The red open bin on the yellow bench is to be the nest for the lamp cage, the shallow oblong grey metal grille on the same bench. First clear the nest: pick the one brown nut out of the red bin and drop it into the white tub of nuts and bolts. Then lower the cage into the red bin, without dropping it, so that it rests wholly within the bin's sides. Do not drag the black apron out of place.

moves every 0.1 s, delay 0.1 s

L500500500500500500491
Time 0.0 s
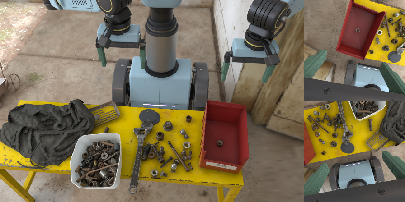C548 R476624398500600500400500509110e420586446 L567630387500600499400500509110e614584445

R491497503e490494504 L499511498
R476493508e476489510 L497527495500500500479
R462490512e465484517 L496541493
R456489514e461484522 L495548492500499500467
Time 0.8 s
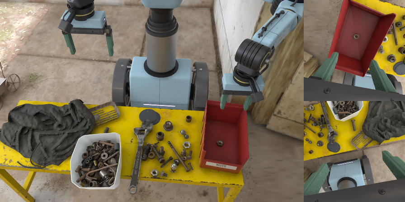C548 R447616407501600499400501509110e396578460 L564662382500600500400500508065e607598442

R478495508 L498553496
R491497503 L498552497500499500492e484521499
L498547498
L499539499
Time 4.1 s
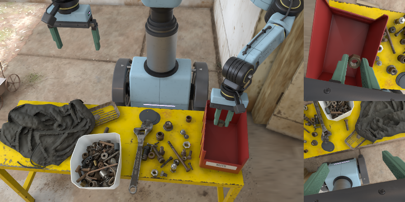C548 R441614409500600500400500509110e392577464 L549673378490597478403496524026e606604443

L443497495489508504500
L442501495489507504500
L442502495489507504500
L442502495490507504500
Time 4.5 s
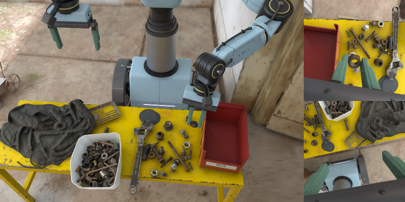C548 R441614409500600500400500509110e392577464 L527673376483593466406495534026e594608439

L442502495490508504500e465507492
L442501495490508503500
L443500495489507503500
L443501496489507504500
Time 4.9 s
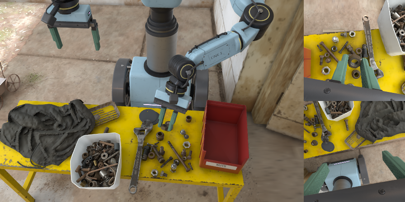C548 R441614409500600500400500509110e392577464 L502674374474586455411497545026e578611436

L443501496490507504500
L444503496490507504500e457507502
L446506495490507504500e455507505
L451512496490507504500e456510509
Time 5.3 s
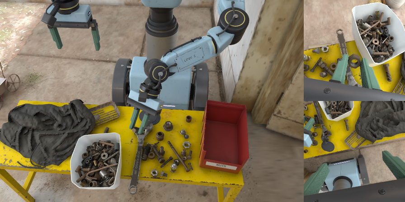C548 R441614409500600500400500509110e392577464 L477675371465577447416499555026e559615437

L455517497490507503500
L463520497491506503500
L471519498493504503500
L485512498496502501500
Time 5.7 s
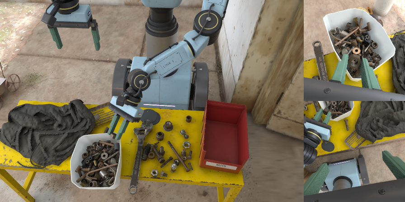C548 R441614409500600500400500509110e392577464 L459683370456567441422503562026e541620443

L495505499498501500500
hold
hold
hold
